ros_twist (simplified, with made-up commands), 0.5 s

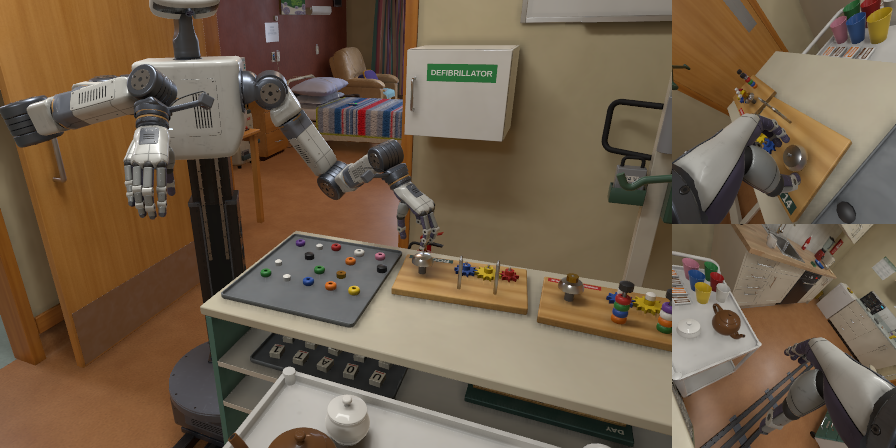R 625 21 329, 0 0 -100, 100 0 0, 96, tips 15 -12 123, 21 106 124, 4 106 125, -13 107 122, -28 104 102. L 425 570 122, 0 0 -100, -74 -67 0, 49, tips 15 -15 125, 24 -78 126, 6 -80 125, -10 -40 65, -21 -39 59. Base. Camera 1531 250 640, -92 10 -39, 11 99 -2

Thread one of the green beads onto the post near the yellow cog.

right_twist: {linear: {x: 0.000, y: 0.000, z: 0.000}, angular: {x: 0.00, y: 0.00, z: 0.00}}
right_gripper: {position: 0.096}
right_thumb: {thumb_x: 0.000, thumb_y: 0.000, thumb_z: 0.000}
right_index: {index_x: 0.000, index_y: 0.000, index_z: 0.000}
right_middle: {middle_x: 0.000, middle_y: 0.000, middle_z: 0.000}
right_ring: {ring_x: 0.000, ring_y: 0.000, ring_z: 0.000}
right_little: {little_x: 0.000, little_y: 0.000, little_z: 0.000}
left_twist: {linear: {x: -0.039, y: -0.137, z: -0.024}, angular: {x: 0.00, y: 0.00, z: -0.69}}
left_gripper: {position: 0.039}
left_thumb: {thumb_x: 0.000, thumb_y: -0.006, thumb_z: -0.001}
left_index: {index_x: 0.000, index_y: 0.005, index_z: -0.001}
left_middle: {middle_x: 0.000, middle_y: 0.005, middle_z: -0.001}
left_ring: {ring_x: 0.000, ring_y: 0.000, ring_z: -0.001}
left_little: {little_x: -0.001, little_y: 0.000, little_z: 0.000}
cmd_vel: {linear: {x: 0.000, y: 0.000}, angular: {z: 0.000}}
